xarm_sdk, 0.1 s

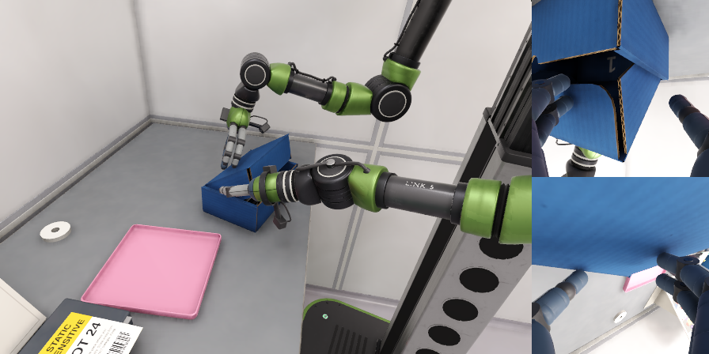R 468 74 115, -9 64 -76, -56 60 57, 68, tips 0 -42 145, 12 44 147, -12 43 147. L 372 141 114, 70 -51 -50, 61 79 4, 98, tips 0 59 145, 12 -57 147, -12 -56 147. Base. Camera 108 674 512, 33 -78 -53, -91 -42 6
right.set_servo_cartesian([467.9, 74.3, 115.5, 143.0, 17.7, -149.6])
right.set_gripper_position(461)
right.move_thumb(0.0, -41.8, 145.2)
right.move_index(11.5, 43.8, 146.8)
right.move_middle(-11.5, 43.5, 146.6)
left.set_servo_cartesian([372.5, 141.1, 114.4, 175.8, 60.2, 139.0])
left.set_gripper_position(661)
left.move_thumb(0.0, 58.8, 145.2)
left.move_index(11.5, -57.1, 146.9)
left.move_middle(-11.5, -55.5, 147.0)
base.move(0.0, 0.0, 0.0)

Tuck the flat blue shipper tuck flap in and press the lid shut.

right.set_servo_cartesian([466.9, 74.8, 115.1, 143.1, 17.7, -149.7])
right.set_gripper_position(454)
right.move_thumb(0.0, -40.8, 145.2)
right.move_index(11.5, 44.8, 146.4)
right.move_middle(-11.5, 43.8, 146.6)
left.set_servo_cartesian([378.2, 141.5, 112.9, 175.6, 60.3, 139.3])
left.set_gripper_position(649)
left.move_thumb(0.0, 58.9, 145.1)
left.move_index(11.5, -57.5, 146.9)
left.move_middle(-11.5, -50.8, 147.9)
base.move(-0.1, 0.0, 0.0)
